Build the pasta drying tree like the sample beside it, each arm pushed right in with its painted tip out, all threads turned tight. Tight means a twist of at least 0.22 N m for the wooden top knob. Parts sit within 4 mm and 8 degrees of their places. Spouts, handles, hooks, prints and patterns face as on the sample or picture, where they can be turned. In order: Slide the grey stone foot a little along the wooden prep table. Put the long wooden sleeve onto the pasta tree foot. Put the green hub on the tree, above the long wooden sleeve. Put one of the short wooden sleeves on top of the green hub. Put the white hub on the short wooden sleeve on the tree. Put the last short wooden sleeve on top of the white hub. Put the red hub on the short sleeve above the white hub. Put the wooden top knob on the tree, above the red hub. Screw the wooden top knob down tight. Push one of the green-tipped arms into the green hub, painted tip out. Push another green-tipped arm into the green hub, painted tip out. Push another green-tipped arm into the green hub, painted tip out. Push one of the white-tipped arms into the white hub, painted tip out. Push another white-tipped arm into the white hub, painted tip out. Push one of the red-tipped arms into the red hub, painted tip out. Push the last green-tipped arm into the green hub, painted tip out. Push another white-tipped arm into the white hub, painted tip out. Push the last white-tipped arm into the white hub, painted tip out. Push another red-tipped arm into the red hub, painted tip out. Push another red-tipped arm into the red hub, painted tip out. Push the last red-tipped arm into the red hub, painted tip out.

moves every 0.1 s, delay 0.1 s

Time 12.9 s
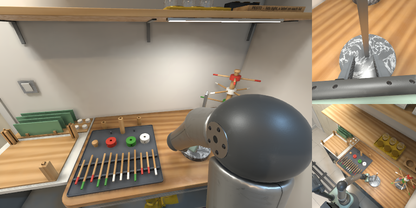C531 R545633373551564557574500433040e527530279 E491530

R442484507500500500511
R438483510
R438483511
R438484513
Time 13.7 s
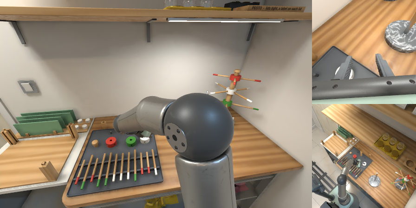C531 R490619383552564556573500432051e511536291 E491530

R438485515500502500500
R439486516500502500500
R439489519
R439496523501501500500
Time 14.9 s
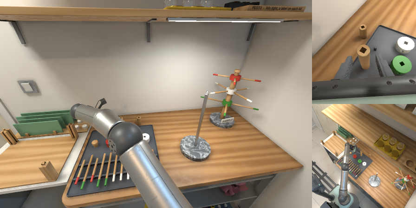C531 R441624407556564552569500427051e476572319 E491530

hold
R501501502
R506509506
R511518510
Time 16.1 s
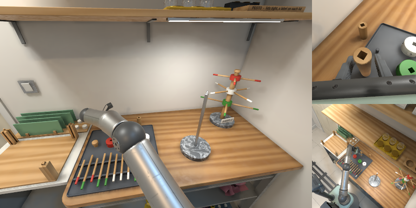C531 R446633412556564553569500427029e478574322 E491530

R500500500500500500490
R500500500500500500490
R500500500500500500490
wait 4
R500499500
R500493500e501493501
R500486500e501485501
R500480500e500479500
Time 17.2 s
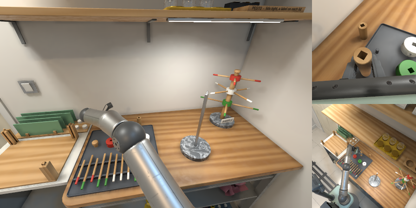C531 R446633412556564553569500427029e478574322 E491530

R500476500e500477499
R500472500e501476499
R500474500e501477499
R500479500e500479500
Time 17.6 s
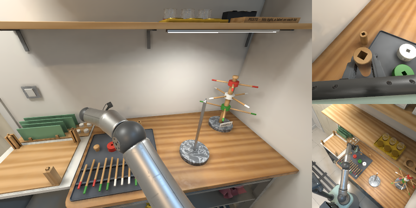C531 R446632412556564553569500427029e478572322 E491530

R500480500e500479500
R500479500e500479500
R500479500e500479500
R500480500e500479500
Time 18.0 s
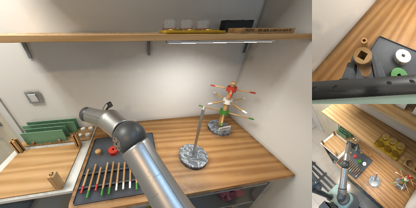C531 R446632412556564553569500427029e478574322 E491530

R500481500e500479500
R500484500e499480500
R500491500e499487500
Re500496500
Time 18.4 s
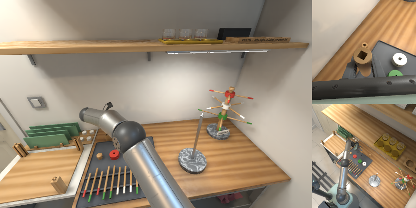C531 R446633412556564553569500427029e478574322 E491530

hold
hold
hold
hold
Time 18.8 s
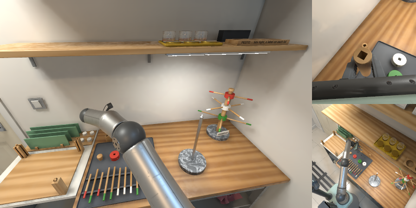C531 R446634412556564553569500427029e478574322 E491530

R508491495
R518482490500502501500
R531473483500506502500
R541470478500509503500
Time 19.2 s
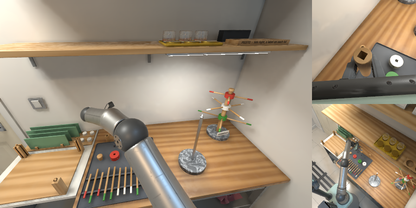C531 R450630410556565552568501427029e481569320 E491530

R546468475500513504500
R547467474501517505500
R547468474501519505500
R547468473501519504500
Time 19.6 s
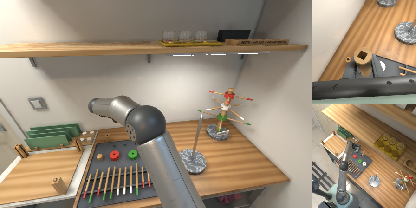C531 R469616399561568542553505415029e494552312 E491530

R547468474501519502500
R547468474502519501500
R547467473502519501500
R547467473503519500500
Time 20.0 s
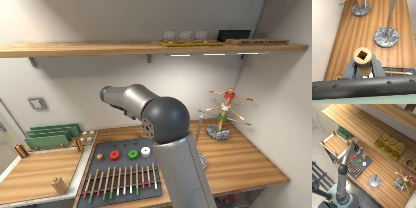C531 R490602387567570526527510404029e505542302 E491530

R547467475503519499500
R547467475503519498500
R546467476503515498500
R544470478502511498500
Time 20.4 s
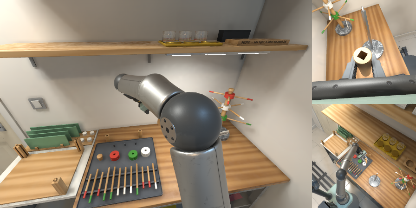C531 R511588376572568509498515401029e514536293 E491530

R535477483501507499500
R524485490
R512492495500501499500
hold
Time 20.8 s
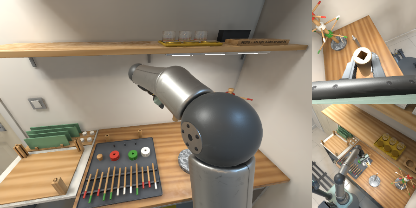C531 R527577368574567502488517402029e520532284 E491530

hold
hold
R516493496
R532487493500499500500
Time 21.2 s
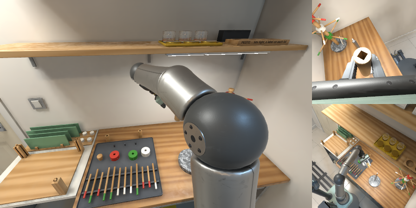C531 R528576367575567502488517402029e522531283 E491530

R543485496
R544488504
R543492513
R538496517
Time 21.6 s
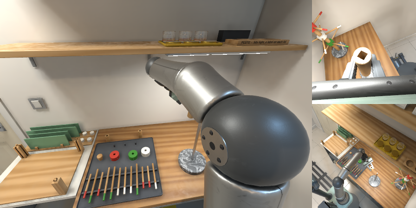C531 R545571367574567502488517402029e526530278 E491530

R528502516
R518505513
R509508508498500499500
R502512504496500499500
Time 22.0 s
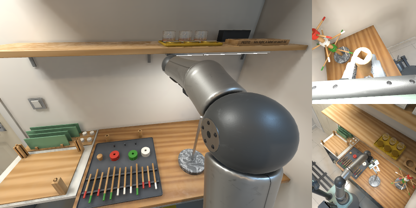C531 R558571373574567502488517402029e527531283 E491530

R499511504493500499500
R499508505491500499500
R499507506491500499500
R499506505493500499500
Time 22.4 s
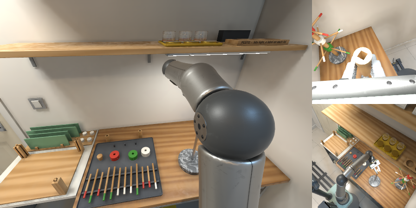C531 R558576376575566496488507401029e525533289 E491530

R499506503496500499500
R499507501
R500507500
hold
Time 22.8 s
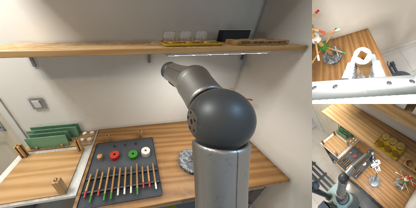C531 R558578377576564490488500401029e524534293 E491530

hold
R500513501
R500528501
R500538501
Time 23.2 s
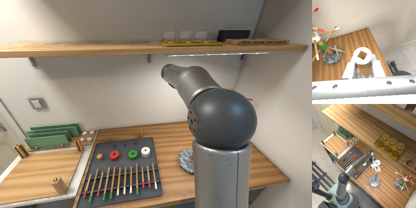C530 R558581377576564491488500401029e524534293 E491530

R500543501
R499546501
R499546501
R499546501
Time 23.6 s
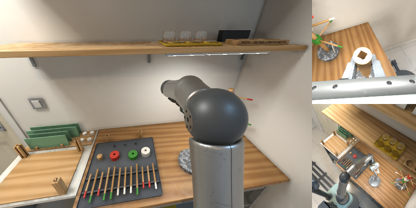C531 R558600377576564491488500401029e523536297 E491530

R499546501
R499546501
R499546501
R499546501
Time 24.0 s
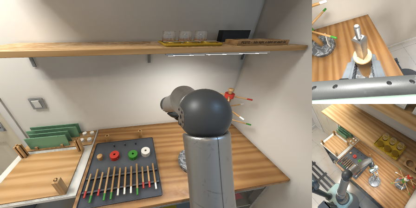C531 R558620377576564491488500401029e522539304 E491530

R499545501500501500500
R499545501
R499545501
R499543501
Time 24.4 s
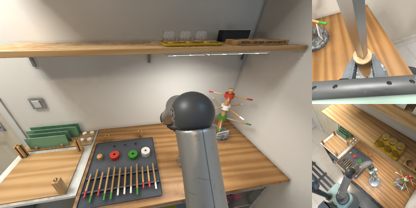C531 R558641377576564490487500401029e519545314 E491530

R499538501
R499527501
R499516501
R499506501
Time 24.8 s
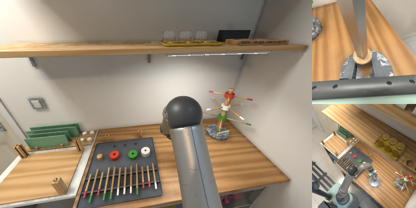C531 R558658377576564490487500401029e516553323 E491530

R499501501
hold
hold
R499500501500500501522
hold
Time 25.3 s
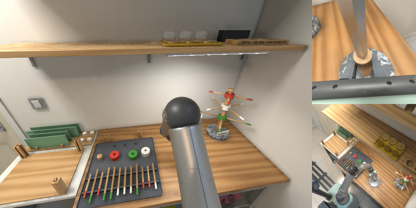C531 R558659377576564490487500401029e516554323 E491530

hold
hold
hold
hold
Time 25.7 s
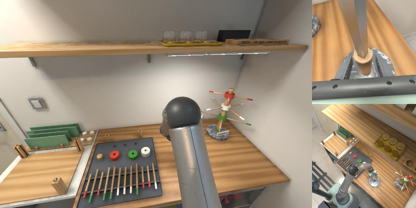C531 R558659377576565490487500401051e517553323 E491530

hold
R491491501
R480485502
R474488503
R470495504
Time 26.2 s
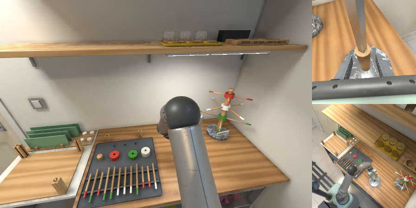C531 R552655378576565490487500401051e516552322 E491530

R457501505500498500500
R444504506500496500527
R439506506500494500500
R439506507500494500500
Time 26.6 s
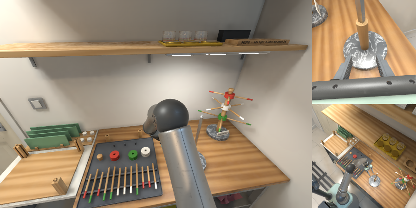C531 R531656380576565493491500400068e508554322 E491530

R438507506500493500500
R437509506500493500500
R438511505500494500500
R438512505500494500500
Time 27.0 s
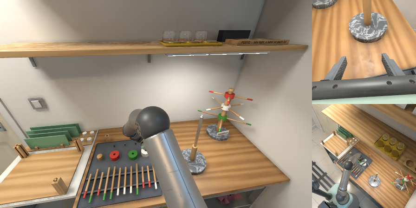C531 R503659383576564501501500400078e496561323 E491530

R439512505500496500500
R439513504
R440514504
R443513504
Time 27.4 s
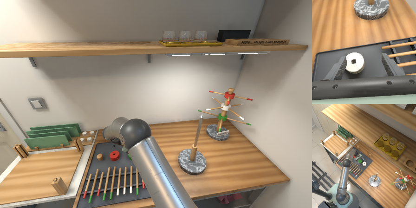C531 R476665385576564504506500400078e482574325 E491530

R456511503
R471509502
R486505501
hold
